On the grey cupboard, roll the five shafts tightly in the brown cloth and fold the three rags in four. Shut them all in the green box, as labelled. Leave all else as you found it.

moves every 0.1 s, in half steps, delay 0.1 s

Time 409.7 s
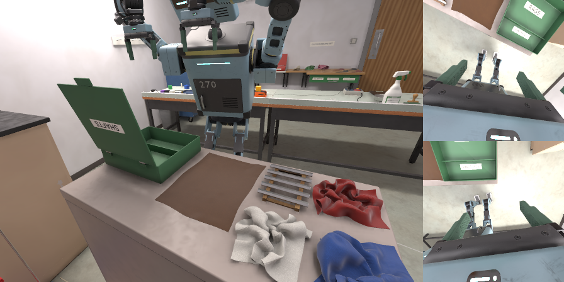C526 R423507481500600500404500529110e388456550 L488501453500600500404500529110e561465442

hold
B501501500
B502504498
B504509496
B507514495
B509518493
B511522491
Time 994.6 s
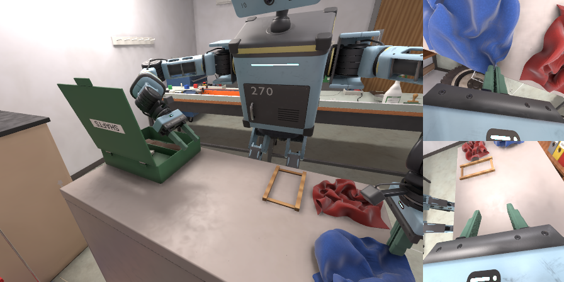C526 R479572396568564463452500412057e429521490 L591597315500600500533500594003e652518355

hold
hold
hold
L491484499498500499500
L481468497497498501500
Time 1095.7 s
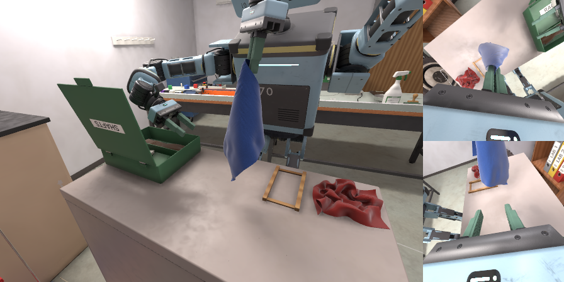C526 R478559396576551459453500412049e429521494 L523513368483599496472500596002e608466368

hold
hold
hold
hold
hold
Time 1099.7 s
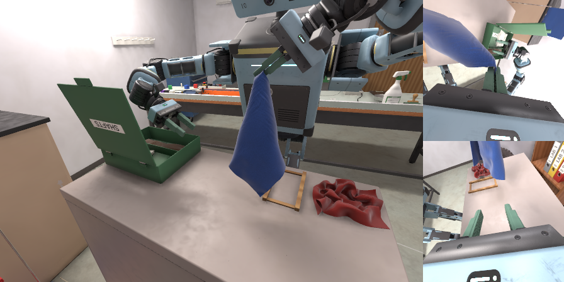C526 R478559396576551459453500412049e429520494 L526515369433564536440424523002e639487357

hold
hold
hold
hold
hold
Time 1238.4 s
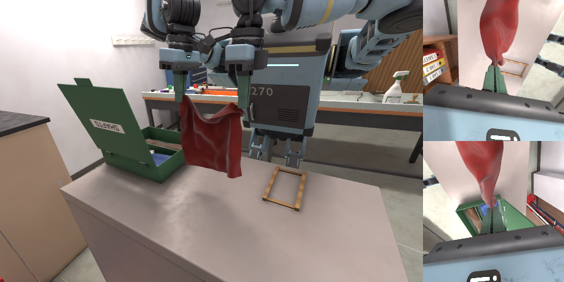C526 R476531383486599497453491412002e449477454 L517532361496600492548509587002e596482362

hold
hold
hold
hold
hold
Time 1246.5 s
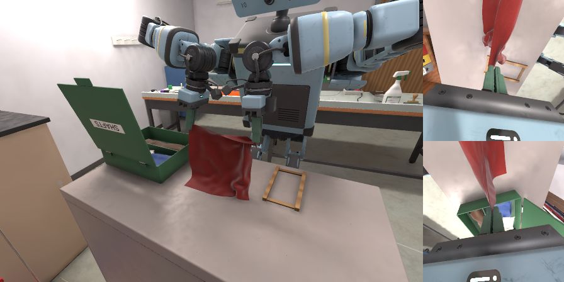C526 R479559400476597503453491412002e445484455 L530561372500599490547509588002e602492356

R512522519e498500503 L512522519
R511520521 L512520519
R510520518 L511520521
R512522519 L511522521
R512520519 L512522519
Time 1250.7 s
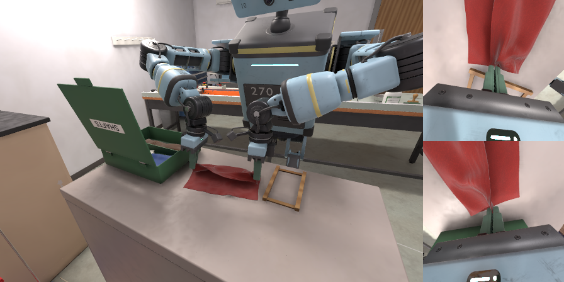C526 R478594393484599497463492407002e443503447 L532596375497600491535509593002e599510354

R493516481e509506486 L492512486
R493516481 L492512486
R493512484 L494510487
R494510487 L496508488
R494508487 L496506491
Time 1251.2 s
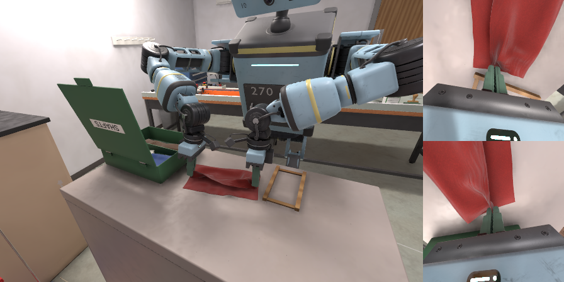C526 R476598388484599497463492407002e445506444 L530599371497600491535509593002e598512354

R494508487 L496506491
R496508488 L496506491
R496508488 L496506491
hold
hold
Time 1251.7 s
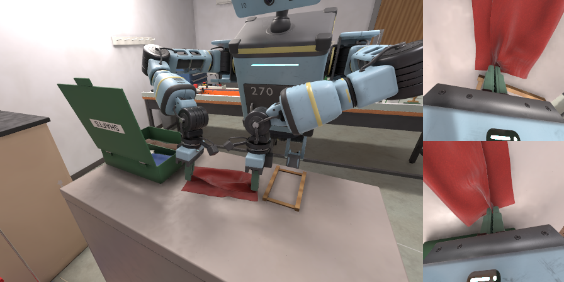C526 R475600385484599497463492407002e446508442 L529600368497600491535509593002e598514354

hold
R500498500 L498498499502500501500
R498492499 L498496499
R498490499 L501496498
R499490497 L501496498
R500494493500496500500 L500498500501496498500
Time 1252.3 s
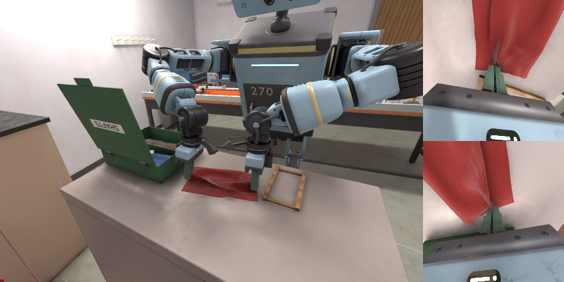C526 R475598384484599497463492407002e446507443 L529600368497600492535509593002e599514354

R497498486503492499500 L498498499503494499500
R496500483504490498500 L499500497503494499500
R496500483504490498500 L500500496503494499500
R496500483503492499500 L499500497503494499500
R496500483503492499500 L499500497503494499500
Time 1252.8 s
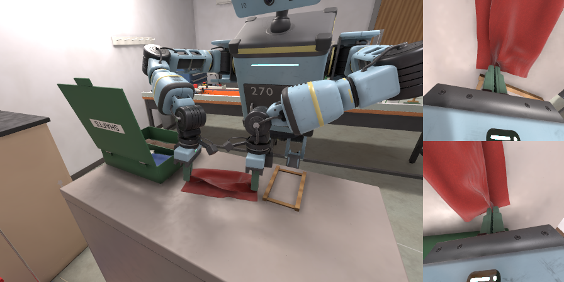C526 R474597381486599499470494405002e447508441 L529599368498600494531506595002e599514354

R498500489503494499500
hold
hold
hold
R499500497500500500510 L499502497500500500510e497494501
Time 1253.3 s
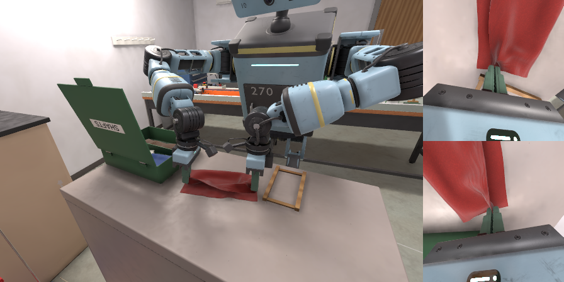C526 R474597379486599500473496404002e449509439 L529599367498600495528505596002e599514354

R497502493500500500515e506494494 L497502493500500500515
R496502491e507496493 L498500492
R496500491500500500508 L498500492500500500508
R500504493 L498502492
R498502492500500500507 L496500491500500500508
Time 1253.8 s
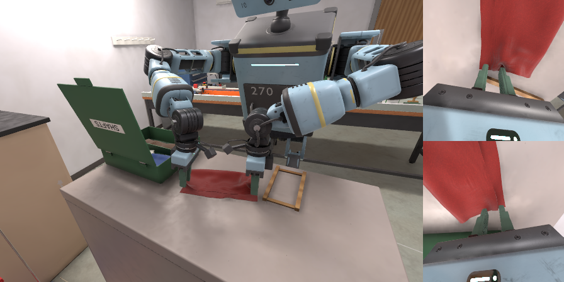C526 R473598377486599500473496404024e450509438 L528600365498600495528505596024e598514354

R498502492 L498502492
R498502492 L498502492
R498502492 L497498493
R496502491 L498496496
R498502489 L499496497
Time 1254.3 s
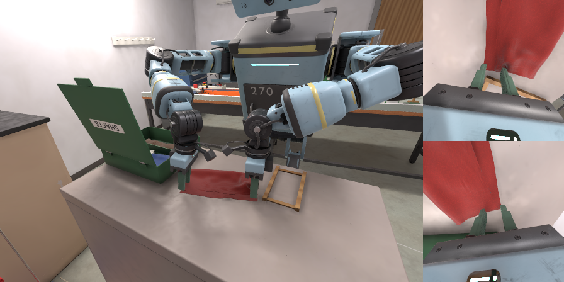C526 R472598374486599500473496404031e451510437 L528599363498600495528505596032e598514354

R498498489501500503505 L499492497500500500503
R497480493 L499478497
R499462497500500500505 L499464497
R500456500 L501458498
R502458501498502499500 L501458498
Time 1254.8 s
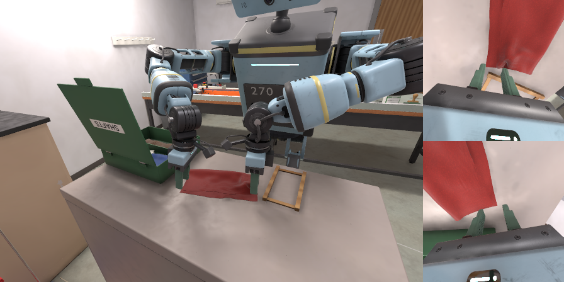C526 R472592373486599500473496404040e451507437 L528592363498600495528505596035e600511354

R511464502497514498500 L509464494504504505500
R519474503496526495505e501480503 L520470491507508511503
R525478502494530494500 L524472489509508515500
R527478503494530494500 L525472490509510515500e560488491
R526478504494530494500 L523472491509510515500e554490494
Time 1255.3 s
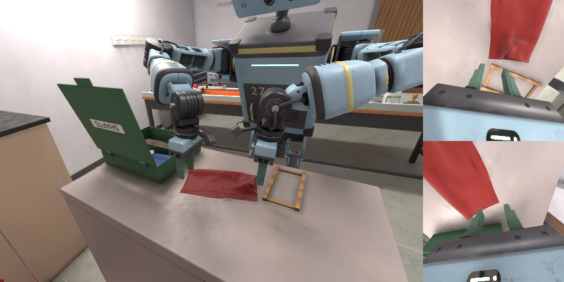C526 R476585373489599499456494411045e451503438 L532584360489599501533503594038e609508352

R525478506494530494505 L523472491509510513500e555500495
R523480505494530494500 L524472489509508513500e554504496
R524478503493530496500 L524472489509508515500e558502499
R526480504494530494500 L523472491509510515500
R524476503494530494505 L523470491508510514503
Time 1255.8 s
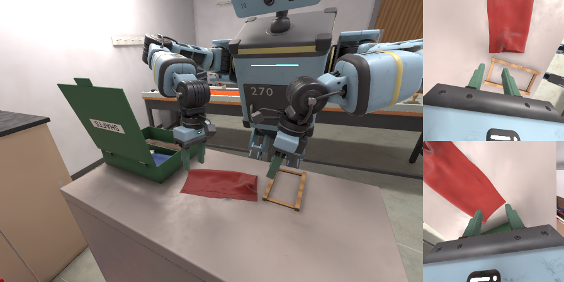C526 R483579375493600495432492428050e450499440 L538577358476597510541500591038e625507350

R524476503494530494500 L524472489508510514500
R524480503494530494500 L523476491509508513500
R523490505496532495500e504486498 L515484495506504509500
R521496508498532496503e509484496 L507492497504502505500
R520500510499530497500e509490494 L502496497
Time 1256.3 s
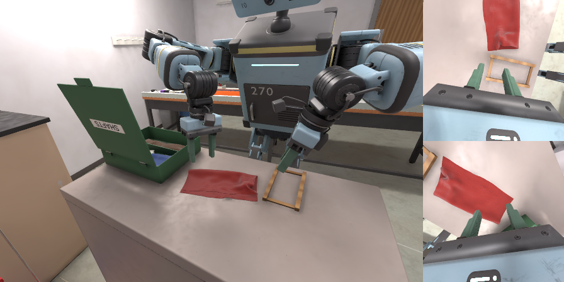C526 R490574376496600492411493454058e451494440 L543570355466592518547500588041e638509351

R520502510499532497500 L504498498
R519498507498532499500 L504494498501500503500
R521500508498530499503 L503496499
R521500508499530497500 L503498499
R519500507499532497500 L504496498502500501500
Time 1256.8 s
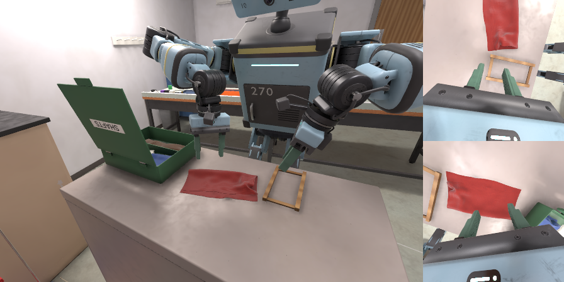C526 R496574379495600492402494482061e452493439 L544569355465592519548500588041e639509352

R519500507499532497500 L504496498
R521500508498532496503 L504496498501500503500
R521500508498532496500e507490497 L501496498501500503500
R518500509499528497500e511488493 L501496498
R510500506500518500500 L501498498502500501500
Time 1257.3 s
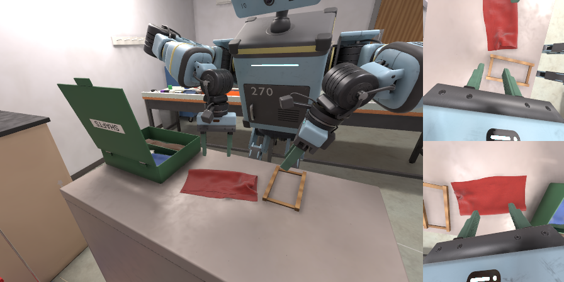C526 R501574381496600492401497512064e454491438 L545568354464591520548500588041e641510352

R503500502500506500500
hold
hold
R497502501501502498500 L492512509498494496494
R493506503501504498500 L484524518496488491489
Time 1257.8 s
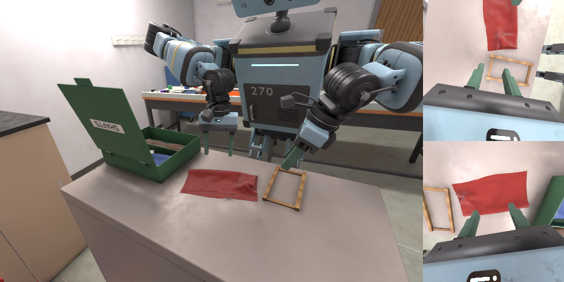C526 R501574381496600493401497516064e455491438 L545569355464591519546499589035e640510352

R492506502501504498500 L480528520495486490500
R492506502503504499500 L480526520493486489496
R493504503503504499500 L482526522495486490500
R493504503504504498500 L483526520496484488495e457490497
R493504503502504497500 L480528520496484488500e454490497
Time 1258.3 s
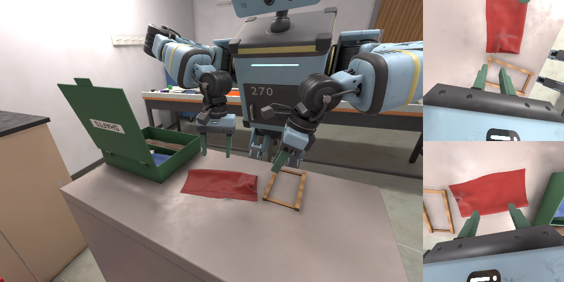C526 R499576382497600495402498520064e453493438 L539576361472595511533499594021e630508351

R493504503501504498500 L478526519495486490495
R493506503503504499500 L480528520495486490500
R494504501503504499503 L483526520496488491500
R497504501501504498500 L482532517499492494500
R497504501501502498500 L483534513499498497497
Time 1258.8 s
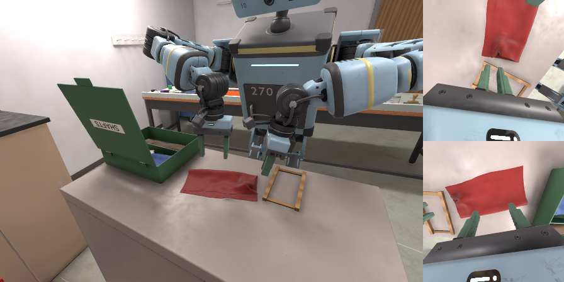C526 R498577382498600497403499523067e453494439 L534583366479598505522500597016e619508350

R498504499504502498500 L484536514
R498504499 L484536511
R498504499503500499500 L483536513e475516503
R497504501503500499500 L485532512e477512502
R498502499501502498500 L491520506
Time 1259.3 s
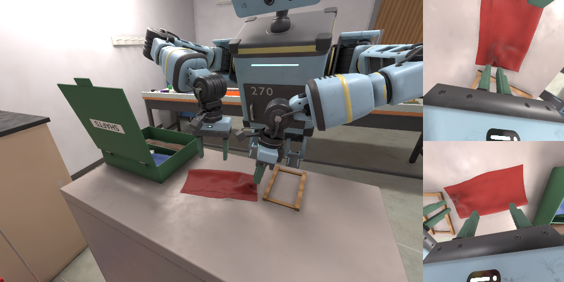C526 R497578382500600500403500524067e452495438 L529594369480598504522500598013e611514351

hold
R500498500 L500498500
hold
hold
hold
L500502500
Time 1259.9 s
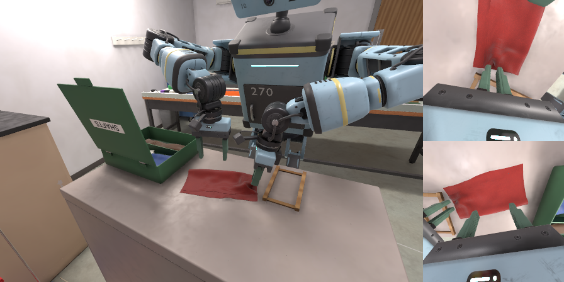C526 R497578382500600500403500525067e452496439 L529595370480598504522500598013e610514351

L500506500
L498510499
L498510499500498500500
L500510500
L500510500
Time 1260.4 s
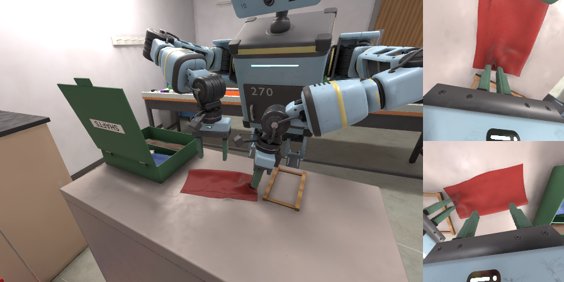C526 R497578382500600500403500525067e452496439 L529597370480598504521500598013e610516351

L500510500
L500510500
L500510500
L500510500
L500510500
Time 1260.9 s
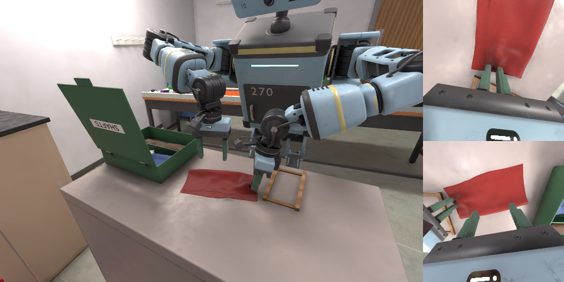C526 R497578382500600500403500525067e452496439 L529600370480598504521500598013e609518351

L500510500500500500497
L500510500500500500508
L500510500
L500510500
L500510500
